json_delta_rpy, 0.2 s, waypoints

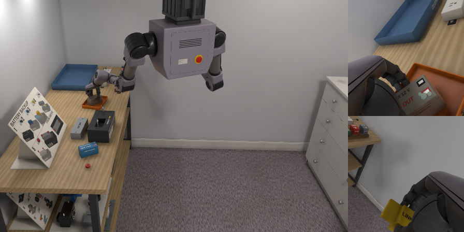R 470 -350 282, -1 0 -100, 97 -26 -1, 28, tips 15 25 124, 22 68 125, 5 68 125, -12 43 56, -28 40 51. L 647 297 49, 0 0 -100, -91 -41 0, 58, tips 15 -10 125, 24 -83 125, 5 -83 125, -11 -40 66, -27 -37 59. Base. Camera -1411 809 1099, 76 -42 -50, -47 -88 4

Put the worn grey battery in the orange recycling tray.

{"right": {"position": {"x": 0.0, "y": 0.0, "z": 0.2}, "grip": 0.13, "thumb": {"thumb_x": 4.0, "thumb_y": 32.0, "thumb_z": -12.0}, "index": {"index_x": -1.0, "index_y": -17.9, "index_z": -5.9}, "middle": {"middle_x": 0.0, "middle_y": -15.9, "middle_z": -6.0}, "ring": {"ring_x": 0.2, "ring_y": -0.7, "ring_z": 0.6}, "little": {"little_x": 0.2, "little_y": 0.1, "little_z": -0.1}}, "left": {"position": {"x": 0.0, "y": 0.0, "z": 9.0}, "grip": 0.60, "thumb": {"thumb_x": 0.0, "thumb_y": -0.4, "thumb_z": 0.3}, "index": {"index_x": 0.0, "index_y": -0.6, "index_z": 0.0}, "middle": {"middle_x": 0.0, "middle_y": 0.4, "middle_z": 0.0}, "ring": {"ring_x": -0.2, "ring_y": 0.0, "ring_z": 0.1}, "little": {"little_x": -0.3, "little_y": -0.2, "little_z": -0.2}}}
